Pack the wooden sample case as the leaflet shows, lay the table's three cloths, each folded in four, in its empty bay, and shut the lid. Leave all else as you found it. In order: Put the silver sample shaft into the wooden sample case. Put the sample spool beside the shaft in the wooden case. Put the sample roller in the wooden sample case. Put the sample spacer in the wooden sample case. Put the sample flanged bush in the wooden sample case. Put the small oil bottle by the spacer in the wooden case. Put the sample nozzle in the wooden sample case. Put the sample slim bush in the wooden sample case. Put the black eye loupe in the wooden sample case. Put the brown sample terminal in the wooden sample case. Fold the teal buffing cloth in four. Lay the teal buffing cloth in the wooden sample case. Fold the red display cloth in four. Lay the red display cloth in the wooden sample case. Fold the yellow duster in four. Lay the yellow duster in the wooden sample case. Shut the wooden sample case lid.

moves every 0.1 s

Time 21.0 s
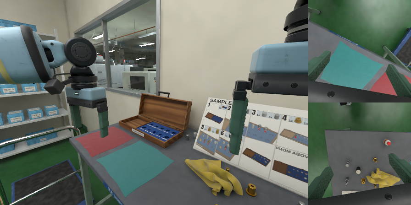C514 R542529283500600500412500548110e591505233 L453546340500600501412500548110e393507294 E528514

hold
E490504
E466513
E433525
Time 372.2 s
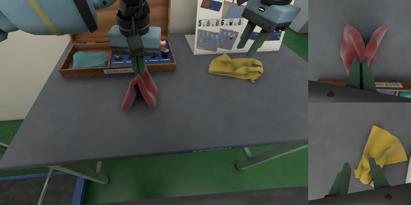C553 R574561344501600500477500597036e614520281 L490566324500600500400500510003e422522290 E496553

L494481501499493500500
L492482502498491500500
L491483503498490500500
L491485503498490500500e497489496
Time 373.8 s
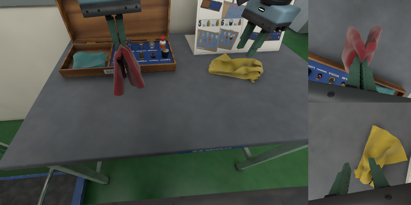C553 R574561344501600500477500597036e614520281 L480548326502600493403500474003e418513286 E496553

hold
hold
hold
hold
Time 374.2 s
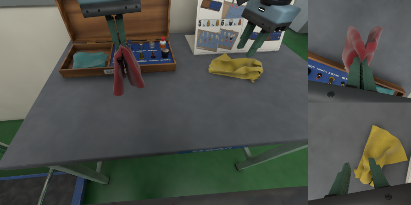C553 R574561344501600500477500597036e614520281 L480548326502600493404500473003e418513286 E496553

hold
hold
hold
L498499500500499500500
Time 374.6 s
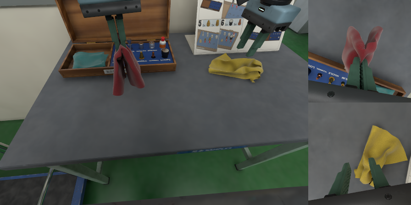C553 R574561344501600500477500597036e614520281 L480548326502600493404500473003e418513286 E496553

L496499500501497500500
L494498501501494500500
L492498502501492500500
L489498503502490499500
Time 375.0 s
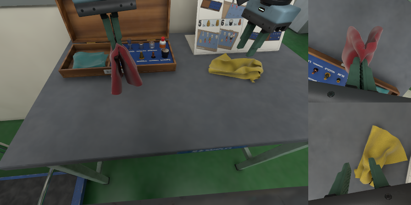C553 R574561344500600500477500597036e614520281 L477547327503600495407501464003e416512286 E496553

L486497503502488499500
L484496502502487499500
L484496503502486500500
L485496503502486500500
